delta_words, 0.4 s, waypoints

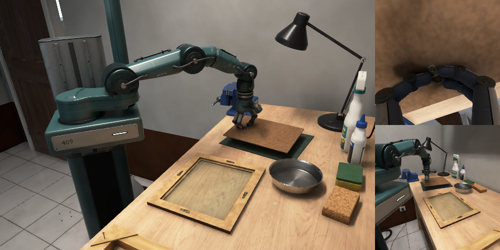R 198 489 1022, 2 100 2, -87 3 -50, 10, tips 0 -14 108, 10 7 110, -10 12 109. Camera 534, -3 41 91, 100 7 0

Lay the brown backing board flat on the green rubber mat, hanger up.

R right 7 down 29 away 15 cw 3 tipright 1 close 10t500517487i500486489m500486493
